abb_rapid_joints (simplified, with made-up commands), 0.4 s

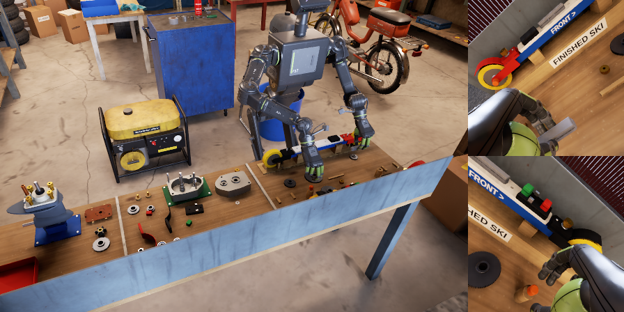R joints 81 40 -93 76 58 -52 49, 644 -240 126, 0 0 -100, 100 -2 0, 32, tips 15 23 125, 24 71 125, 6 70 126, -9 40 66, -21 39 59. L joints 33 13 -33 102 8 -91 35, 532 97 109, 1 -1 -100, -100 0 -1, 11, tips 15 -34 124, 24 -60 125, 6 -60 125, -10 -43 56, -22 -42 51. Torso joints 443. Base. Camera 1489 -961 1089, -71 29 -64, 37 93 1
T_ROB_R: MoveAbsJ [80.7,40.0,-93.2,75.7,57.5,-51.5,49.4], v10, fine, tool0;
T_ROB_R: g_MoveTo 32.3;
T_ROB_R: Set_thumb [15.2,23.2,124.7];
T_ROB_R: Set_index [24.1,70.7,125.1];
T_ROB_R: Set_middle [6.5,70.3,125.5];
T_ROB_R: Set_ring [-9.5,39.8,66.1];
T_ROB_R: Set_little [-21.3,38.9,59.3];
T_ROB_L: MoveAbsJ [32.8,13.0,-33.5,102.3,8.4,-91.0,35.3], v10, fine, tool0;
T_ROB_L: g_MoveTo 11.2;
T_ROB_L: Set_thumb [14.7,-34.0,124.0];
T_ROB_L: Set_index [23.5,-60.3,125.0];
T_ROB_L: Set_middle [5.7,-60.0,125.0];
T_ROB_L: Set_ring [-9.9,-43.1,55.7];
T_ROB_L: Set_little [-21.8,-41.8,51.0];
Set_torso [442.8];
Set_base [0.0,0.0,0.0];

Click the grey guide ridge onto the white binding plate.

T_ROB_R: MoveAbsJ [78.1,37.5,-93.0,69.6,57.8,-48.0,46.9], v80, fine, tool0;
T_ROB_R: g_MoveTo 31.9;
T_ROB_R: Set_thumb [15.3,23.3,124.7];
T_ROB_R: Set_middle [6.5,70.4,124.8];
T_ROB_R: Set_ring [-9.5,39.8,66.2];
T_ROB_R: Set_little [-21.2,38.9,59.2];
T_ROB_L: MoveAbsJ [32.9,13.0,-33.4,102.1,8.5,-90.9,35.3], v10, fine, tool0;
T_ROB_L: g_MoveTo 0.0;
T_ROB_L: Set_thumb [16.0,-52.1,117.9];
T_ROB_L: Set_index [21.9,-51.8,122.4];
T_ROB_L: Set_middle [5.3,-51.7,121.5];
T_ROB_L: Set_ring [-10.0,-43.4,55.6];
T_ROB_L: Set_little [-21.5,-41.8,51.0];
Set_base [0.1,0.0,0.0];
